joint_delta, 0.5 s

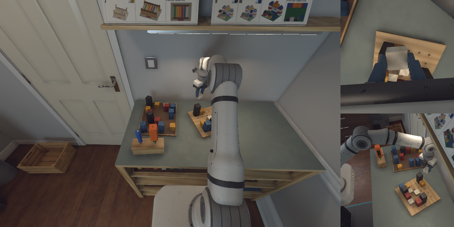R joints 4 50 64 0 66 -40, 743 -49 186, 0 0 -100, 59 -81 0, 36. Torso joints 583. Base. Camera 4 151 755, 69 1 -72, 1 -100 0

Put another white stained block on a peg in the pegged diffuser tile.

R596537420502544562492 B500500500
